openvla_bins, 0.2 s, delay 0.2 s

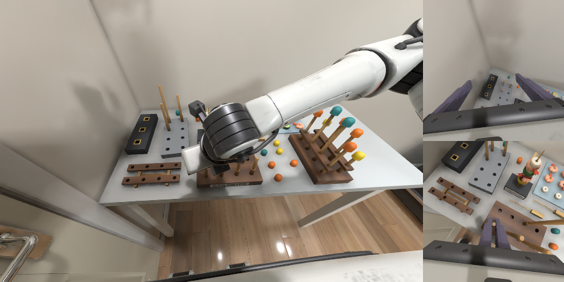R -20 73 433, -18 33 93, 91 -30 28, 9. L -216 -340 282, -30 20 93, 85 -38 36, 128. Camera 460, 0 -68 -74

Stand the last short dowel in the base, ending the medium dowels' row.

128 129 129 128 128 128 0 128 128 128 128 128 128 255
